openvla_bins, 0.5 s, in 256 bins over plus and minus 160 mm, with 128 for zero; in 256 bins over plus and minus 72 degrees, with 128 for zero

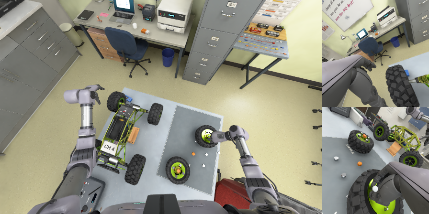R 420 273 875, 1 37 93, -100 7 -2, 11, tips 15 34 124, 22 59 125, 5 59 125, -12 41 58, -27 39 54. L -439 -83 783, 0 36 93, 4 93 -36, 96, tips 15 12 123, 26 -105 124, 5 -106 125, -16 -106 122, -40 -102 103. Base. Camera 1773, 0 -36 -93

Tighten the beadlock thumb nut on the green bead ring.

127 129 129 127 165 222 0 128 128 128 128 128 128 128 128 128 128 129 127 128 129 127 128 128 128 128 128 128 255 128 128 128 128 128 128 128 128 128 128 128 128 128 128 128 128 128 128
